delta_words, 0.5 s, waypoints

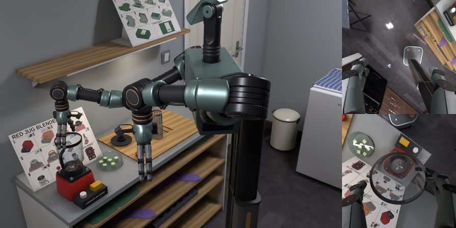R -486 859 1432, 1 100 -1, -10 0 -100, 126, tips 0 -79 143, 12 78 144, -12 78 144. L -91 652 934, 0 100 0, -9 0 100, 126, tips 0 75 145, 12 -74 147, -12 -74 147. Base. Camera 1158, -1 46 89, 100 2 0

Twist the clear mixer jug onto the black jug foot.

R down 18 ccw 32t500500500i500500500m500501500 L tipaway 0 B500500500
